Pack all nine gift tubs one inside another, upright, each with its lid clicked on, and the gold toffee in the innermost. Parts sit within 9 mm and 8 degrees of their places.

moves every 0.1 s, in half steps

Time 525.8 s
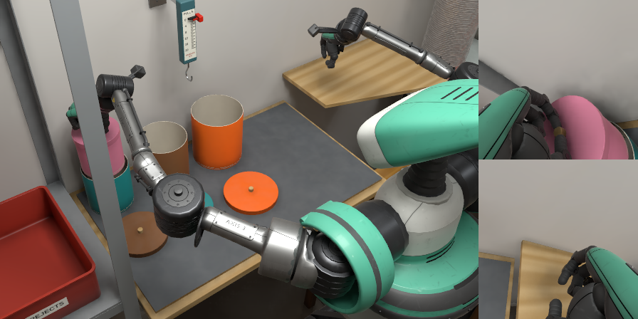C543 R570712585499600505483494598011t517529606i518566608m506543574r490540566l478539560e651690524 L415712497495600503586505450002t519466607i520442608m507455562r490457556l478458551e478681409

L501508497
L501516497
L502526499
L502534499
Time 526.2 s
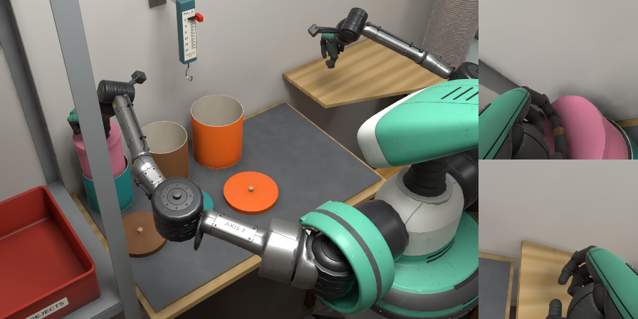C543 R570712585499600505483494598011t517529606i518566608m506543574r490540566l478539560e651690524 L415716497495600503586505450002t519466607i520442608m507455562r490457556l478458551e477683409

L503550501
L503564501e495520493
L504574501
L504572501
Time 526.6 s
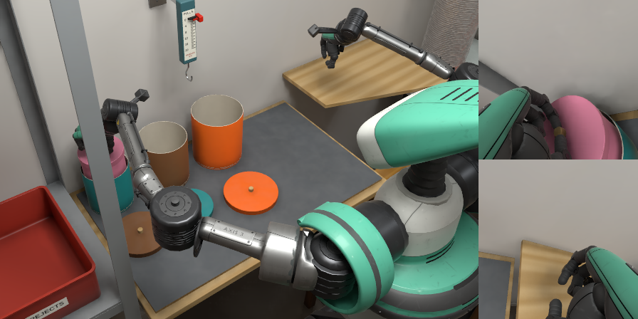C543 R571712585499600505483494598011t517529606i518566608m506543574r490540566l478539560e651690524 L415731497495600502586505450002t519466607i520442608m507455562r490457556l478458551e477688407

L502558499
L502544499
L502534499
L502530499
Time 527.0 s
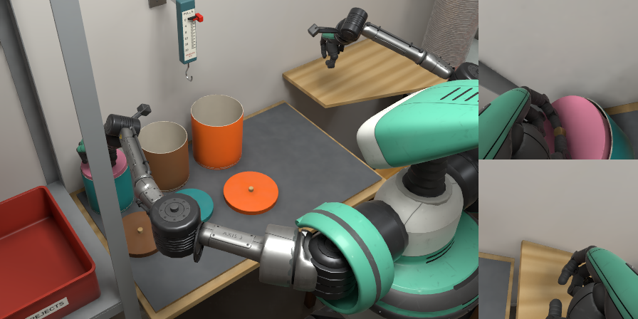C543 R570712585499600505483494598011t517529606i518566608m506543574r490540566l478539560e651690524 L415740497495600503586505450002t519466607i520442608m507455562r490457556l478458551e476692407

L499524498
L499524498
L499518498
L500514500t500492496i500509495
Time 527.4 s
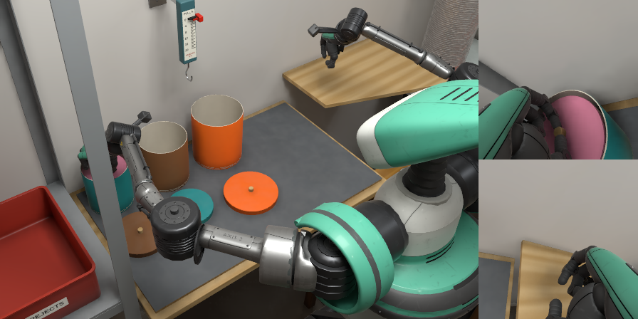C543 R570712585499600505483494598011t517529606i518566608m506543574r490540566l478539560e651690524 L415745497495600503586506450002t519466607i520442608m507455562r490457556l478458551e477695407

L500508500t500497499i500503499
L501504497t500501500i501500500
Lt500502500i501499500
Lt500503500i500498500
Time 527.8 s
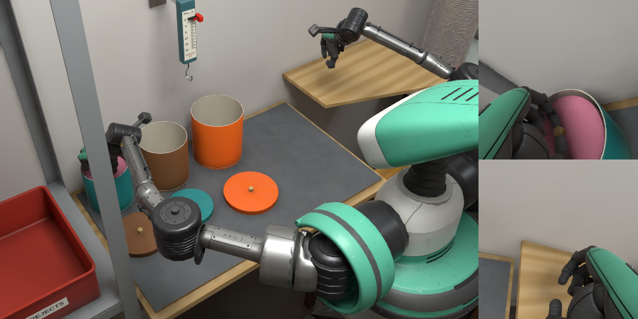C543 R571712585499600505483494598011t517529606i518566608m506543574r490540566l478539560e651690524 L415746497495600503586506450005t519467607i520441609m507455562r490457556l478458551e477695407

Lt500503501i500498500
Lt500506501i500493500m500501502r500501501l500501501
Lt499507501i499492499m500501506r500501502
Lt499507501i498495499r500502506l500501504
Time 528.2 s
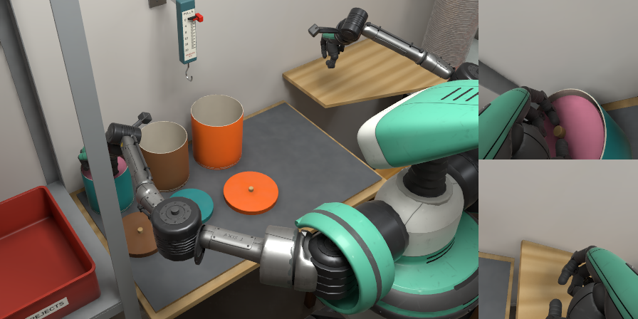C543 R571712585499600505483494598011t517529606i518566608m506543574r490540566l478539560e651690524 L415746497495600503586506450013t518472606i519434608m507456566r490458557l478459552e477695407

Lt498505500i498499499m500500506r500501504l501503505
L500500500m500500506l501502506
L500492500r500502503l501501504
L500484500t499501500i500501500m500500503r500502503l500499503
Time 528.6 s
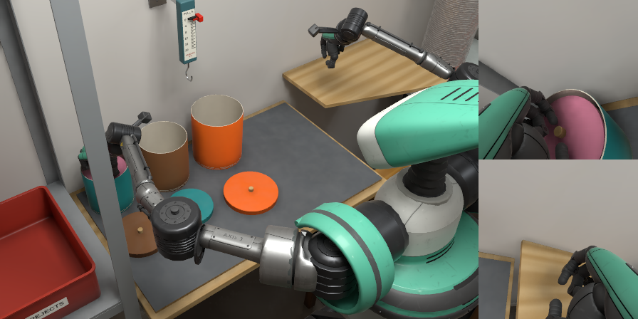C543 R571712585499600505483494598011t517529606i518566608m506543574r490540566l478539560e651690524 L415745497495600503586505450016t517476606i518434607m507456573r490460562l479461558e477695407

L500474500t500498500r500501503l500500502
L500470500t501496500
L500478500m500500501r500499501
Lr500499501
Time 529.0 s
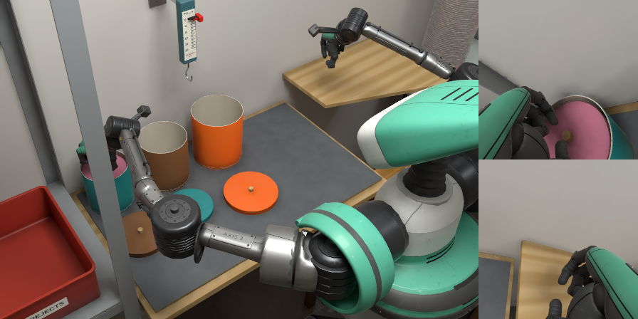C543 R571712585499600505483494598011t517529606i518566608m506543574r490540566l478539560e651690524 L415741497495600503586506450012t518472606i518434608m507456574r490461565l478461559e477693407

Lt500499500r500499501
hold
Lr500500501
hold
L500490500
L500476500e500484500
L504454499
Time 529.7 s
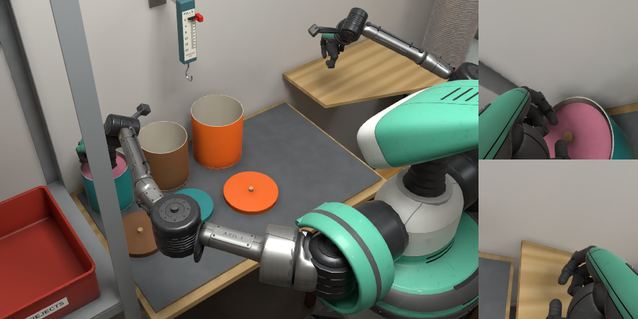C543 R571712585499600505483494598011t517529606i518566608m506543574r490540566l478539560e651690524 L415739497495600503586506450011t517472606i518434608m507456574r490460566l478461559e477692407

L514434497500498500500
L538442495500496500500
L569474492500494500500
L592514489499494498500
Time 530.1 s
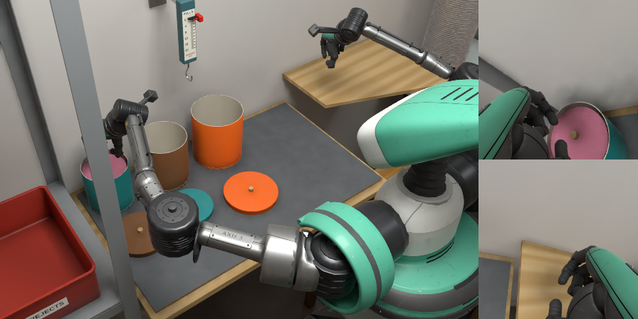C543 R571712585499600505483494598011t517529606i518566608m506543574r490540566l478539560e651690524 L422729496495600503588506452012t517472606i518434608m507456574r490460566l478461559e475688402

L598540489499494498500
L596554489499492498500e495510474
L596560489499492498500e497510486
L597558487499492498500
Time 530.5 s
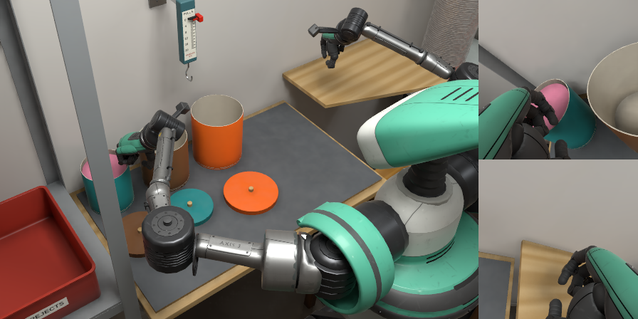C543 R571712585499600505483494598011t517529606i518566608m506543574r490540566l478539560e651690524 L442738494494600503590506457012t517472606i518434608m507456574r490460566l478461559e474690396

L597558487497492499500
L595558487497492499500
L594562490499492498500
L581568490499494498500
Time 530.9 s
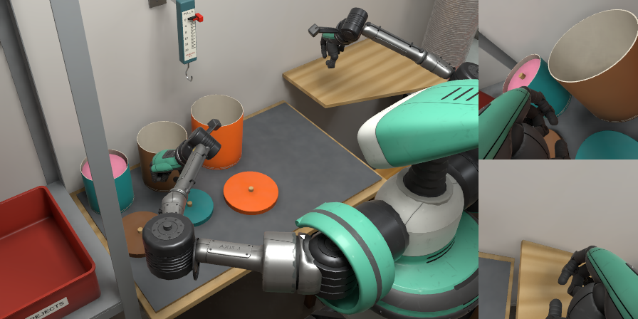C543 R571712585499600505483494598011t517529606i518566608m506543574r490540566l478539560e651690524 L462750492494600502593506463012t517472606i518434608m507456574r490460566l478461559e474695396

L561574493499494498500e505524520
L540572494
L520558497
L508536499
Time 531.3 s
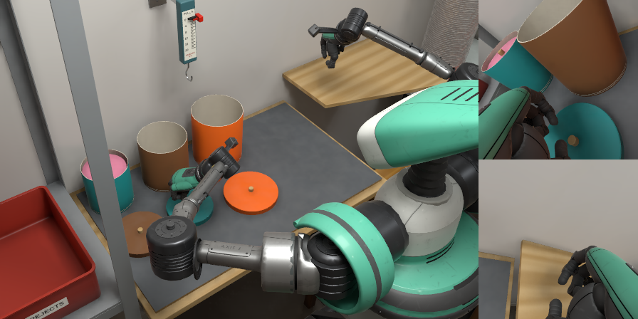C543 R571712585499600505483494598011t517529606i518566608m506543574r490540566l478539560e651690524 L471764491495600502594506465012t517472606i518434608m507456574r490460566l478461559e475700399

L502516499
L500504500500498500500
hold
hold
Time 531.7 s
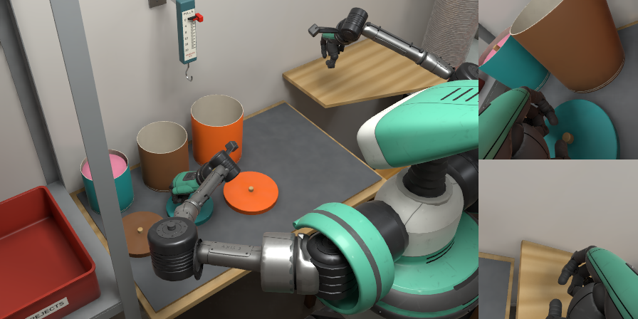C543 R571712585499600506483494598011t517529606i518566608m506543574r490540566l478539560e651690524 L471767491495600502594506466012t517472606i518434608m507456574r490460566l478461559e475701400

L500510500
L501520497
L501526497
L500522500
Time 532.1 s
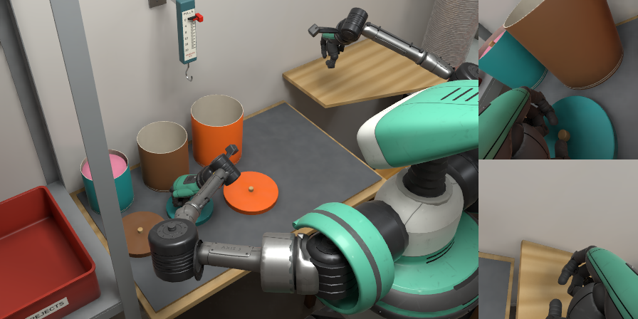C543 R571712585499600505483494598011t517529606i518566608m506543574r490540566l478539560e651690524 L471770490495600502594506466012t517472606i518434608m507456574r490460566l478461559e476703400

L500518500
L500512500
L500506500
hold
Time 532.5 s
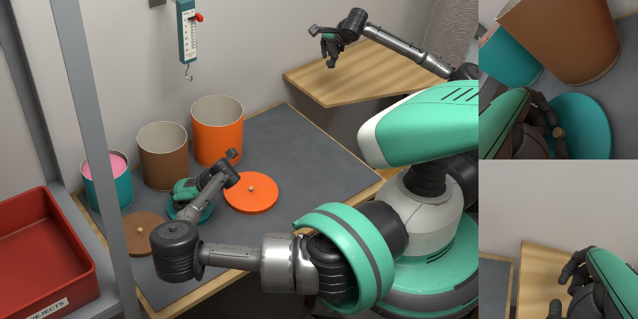C543 R571712585499600505483494598011t517529606i518566608m506543574r490540566l478539560e651690524 L471773490495600502594506466011t517471606i518434608m507456574r490460566l478461559e476704401

hold
Lt500498501i500503500
Lt500496500i500505500
hold
Lt501496500i501505500
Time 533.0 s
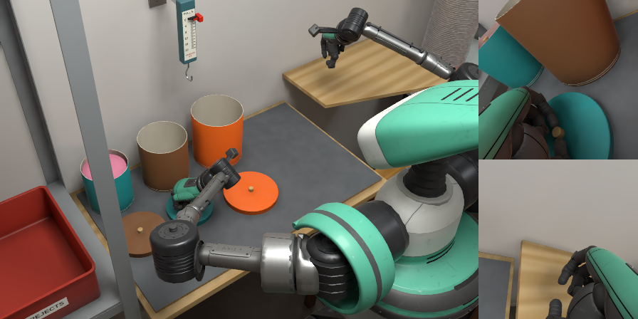C543 R571712585499600505483494598011t517529606i518566608m506543574r490540566l478539560e651690524 L471773490495600502594505466007t517469606i518438608m507456574r490460566l478461559e476704401

Li501505500
hold
Lt500502501i500501500
Lt500497499i500504498m500500499r500499499l501499499
Lt501492496i501508495m500500497r500500497l501499497
Lt501489495i502510494
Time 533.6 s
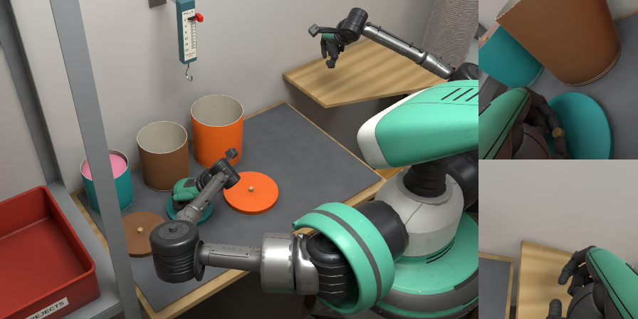C543 R571712585499600505483494598011t517529606i518566608m506543574r490540566l478539560e651690524 L471773491495600502594506466003t517467605i518442607m507456573r490460565l479461558e476704401

L500500500m500500497r500500497
L500486500t501488495i502512494m500500497r500500497l501500498
L500470500m500500497l501500498
L498444501t501490495i502511494m500500497r500500497l500500498e495474491
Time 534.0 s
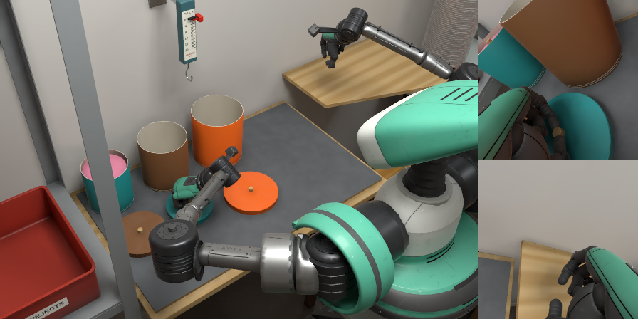C543 R571712585499600505483494598011t517529606i518566608m506543574r490540566l478539560e651690524 L471770491495600502594506466002t517466606i518442608m507456569r490460561l479460555e476703400

L497424499t501494497i502507496m500500497l500500498e494462494
L497404499t501495498i501506497m500500497r500499497l500500498
L495398498m500500497l500499498
L491390499t500494497i501507496m500500497r500499498l500499498
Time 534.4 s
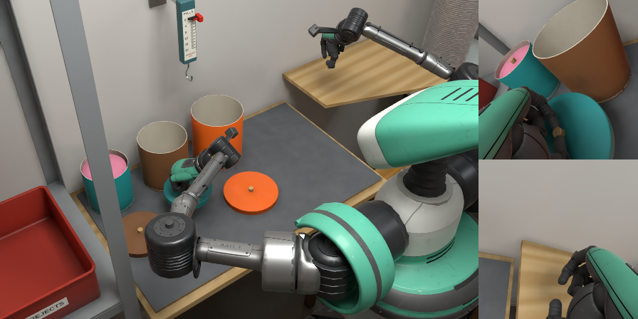C543 R571712585499600505483494598011t517529606i518566608m506543574r490540566l478539560e651690524 L471752490495600502594506466002t518466606i518442608m507456566r490459558l479460553e474695398

L488390496t501493496i502508495r500499498
L481392494t501491496i502509495m500499498l500499499e498458488
L471398491t501490495i502510494r499499499e498456484
L450418484t500494497i501507496r499499499l500499499
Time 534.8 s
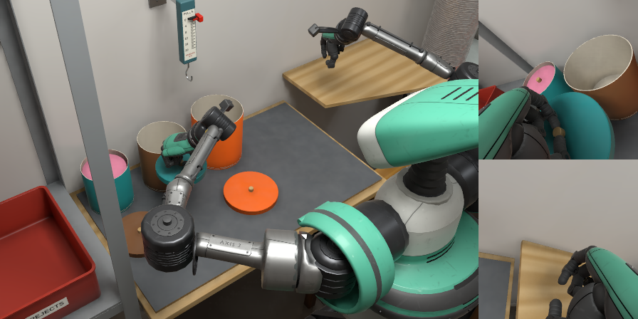C543 R571712585499600505483494598011t517529606i518566608m506543574r490540566l478539560e651690524 L467730489495600502594506466002t518466606i519443608m507455563r490458556l478459551e474687395

L428446477t500495498i501506497
L411486476r500499499
L400514482
L396530494t501495497r500499500
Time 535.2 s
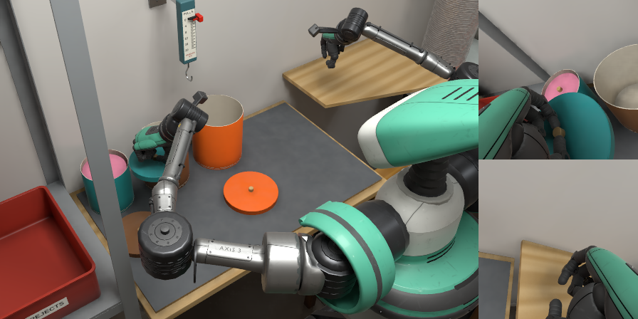C543 R571712585499600505483494598011t517529606i518566608m506543574r490540566l478539560e651690524 L450725485496600502594505466003t517466606i519442608m507455563r490457556l478458551e473686390

L397532509t501493497i501508496
L401532527t501492496i501509495
L405530538t501491495i502510494e506506553
L413528548t501489494i502511493e511504568
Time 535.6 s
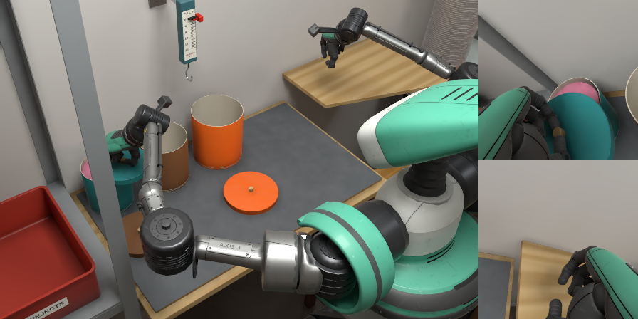C543 R571712585499600506483494598011t517529606i518566608m506543574r490540566l478539560e651690524 L429731489496600501594504466003t518466606i518443608m507455563r490457556l478458551e474689396

L424524548501500504500t501488494i502512493
L443520542
L461514529
L480506516
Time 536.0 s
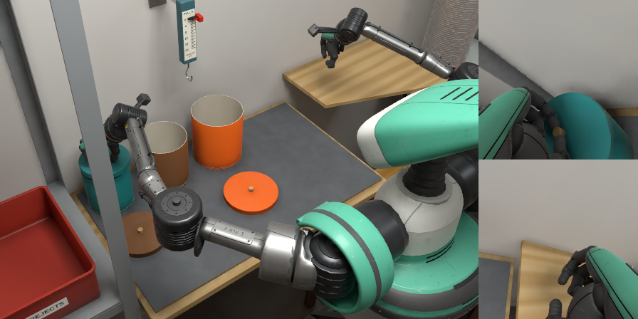C543 R570712585499600505483494598011t517529606i518566608m506543574r490540566l478539560e651690524 L416736497496600501594504466002t517466606i518443608m507455563r490457556l478458551e477690410

hold
Lt501490495i502510494
Lt500494497i501507496
Lt500495498i501506497
